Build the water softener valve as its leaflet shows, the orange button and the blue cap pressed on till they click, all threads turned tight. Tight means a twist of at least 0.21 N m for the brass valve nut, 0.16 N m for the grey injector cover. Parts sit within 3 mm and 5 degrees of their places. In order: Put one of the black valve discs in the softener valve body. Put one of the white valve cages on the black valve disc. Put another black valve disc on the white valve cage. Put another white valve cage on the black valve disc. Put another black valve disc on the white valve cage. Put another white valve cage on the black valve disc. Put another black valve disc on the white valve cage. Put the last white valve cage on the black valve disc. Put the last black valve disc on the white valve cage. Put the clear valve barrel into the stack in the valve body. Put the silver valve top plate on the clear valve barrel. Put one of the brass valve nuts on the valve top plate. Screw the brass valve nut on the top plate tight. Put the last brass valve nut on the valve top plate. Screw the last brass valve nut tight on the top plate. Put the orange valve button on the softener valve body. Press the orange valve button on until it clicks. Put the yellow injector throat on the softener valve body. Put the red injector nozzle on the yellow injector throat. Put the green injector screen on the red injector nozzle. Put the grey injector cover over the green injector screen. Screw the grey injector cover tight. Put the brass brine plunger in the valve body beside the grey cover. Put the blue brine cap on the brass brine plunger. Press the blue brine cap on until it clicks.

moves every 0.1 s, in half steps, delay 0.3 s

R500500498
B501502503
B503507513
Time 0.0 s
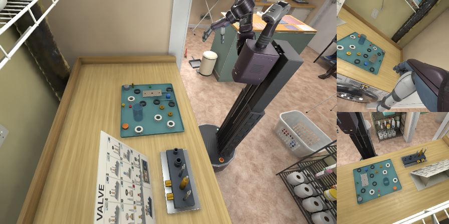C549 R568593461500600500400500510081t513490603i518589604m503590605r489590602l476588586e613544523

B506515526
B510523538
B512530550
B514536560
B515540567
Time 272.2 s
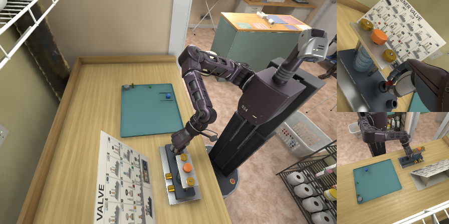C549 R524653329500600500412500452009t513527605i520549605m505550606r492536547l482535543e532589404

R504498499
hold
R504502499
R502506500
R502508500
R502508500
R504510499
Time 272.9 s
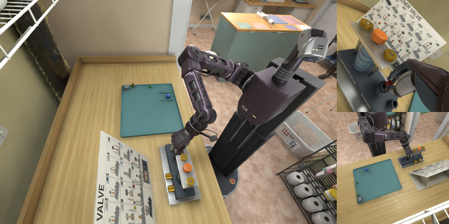C549 R524653329500600500413500452009t513527605i520549605m505550606r492536548l482535544e531590404

R504510499
R504506499
hold
hold
hold
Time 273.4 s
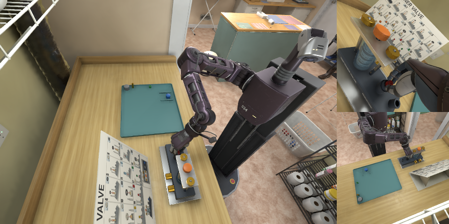C549 R524656329500600500413500452009t513527605i520549605m505550606r492536548l482535544e531591404

Rt500504499i500499500m500498499
Rt500501500i500499500m500499500
Rt500498500i500502500m500502500
Rt500496500i500504500m500504500
Rt500493500i500509500m500509500r500500501l500500501
Rl500499503
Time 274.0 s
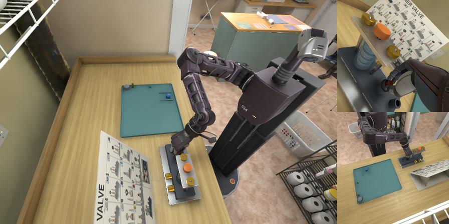C549 R524656329500600500413500452011t513526605i520550605m505551606r492536548l482535544e531591404

Rt500497500i500505500m500504500r500497503
Rr500498504l500498504
Rr500499502l500499503
Rr500500502l500499502
Rr500500502l500500501
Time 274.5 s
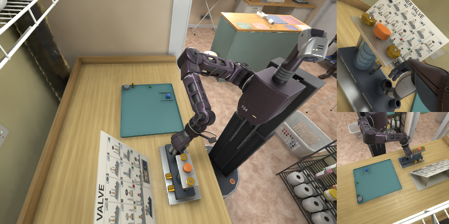C549 R524656329500600500413500452026t513520605i520558605m505559606r492534551l482534547e531591404

R502496500l500500501
R496480503500498500500t500499500i500501500m500501500r500500502
R487454509500496500500
R468436523500494500500
R447434541500492500500
R430446559500490500500e499486578
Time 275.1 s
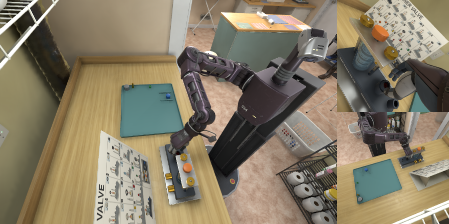C549 R523652330500600500413500450026t513520605i520559605m505559606r492534555l482533550e531589407

R422458568500490500500
R419470575500490500500
R421480577500492500500
R424490582502492502500e502518575
R429496587502492502500e506520572
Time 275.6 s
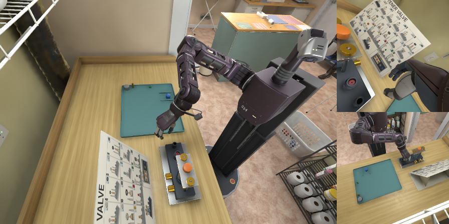C549 R504639345500600499418500443027t512519605i520559605m505559606r492534555l482533550e531588426

R435502592500492500500e508526572
R439508595500492500500e512530569
R446512596500492500500e512530563
R452514599500494502500e514532560
R459520602500494502500e518532562
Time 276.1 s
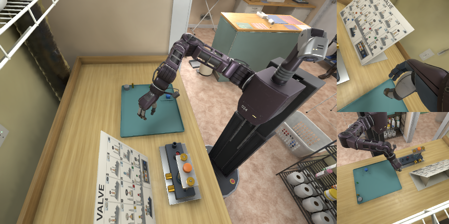C549 R486639368500600500422500438027t512519605i520559605m505559606r492534555l482533550e532594445

R464524605502494500500
R470528608502494500500
R480530606500494500500
R488532606500494502500
R495534609
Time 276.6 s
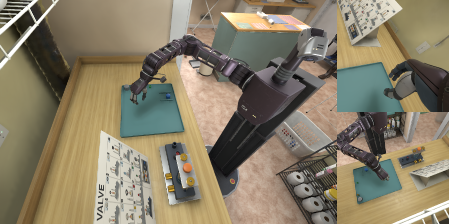C549 R475645396500600500426500433027t512519605i520559605m505559606r492534555l482533550e538602460

R503534607500496500500
R509536608
R517536607502496500500
R525536607502496500500
R533534604
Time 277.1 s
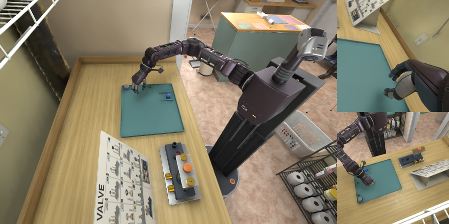C549 R473654424500600499428499430027t512519605i520559605m505559606r492534555l482533550e547611474

R540532600500496500500
R539526586e549526533
R531518563e539526523
R521510537
R511504514
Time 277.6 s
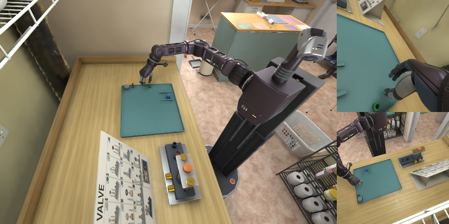C549 R482662451500600500431499428027t512519605i520559605m505559606r492534555l482533550e561618485

hold
hold
hold
hold
hold
R499498496
